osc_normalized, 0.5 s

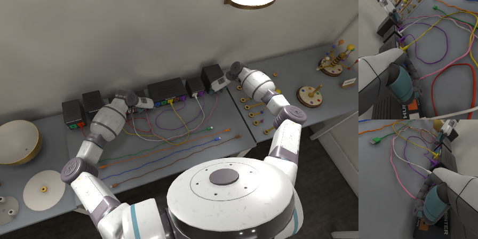R 756 -457 38, 13 -8 -99, 6 100 -7, 0, tips 25 48 134, 27 67 137, 9 56 79. L 757 36 36, 13 8 -99, -6 100 7, 0, tips 25 -48 133, 27 -69 135, 9 -54 87. Base. Camera 51 148 1269, 42 -21 -88, -33 -94 7

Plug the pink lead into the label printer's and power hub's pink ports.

[0.004, -0.012, -0.001, 0.000, 0.000, 0.000, 1.00, 0.000, 0.000, 0.000, 0.000, 0.000, 0.000, 0.000, 0.000, 0.000, -0.001, -0.004, 0.000, 0.000, -0.005, -0.004, 1.00, 0.000, -0.012, -0.002, 0.002, 0.013, -0.006, 0.000, 0.000, 0.000, -0.003, 0.001, 0.000]
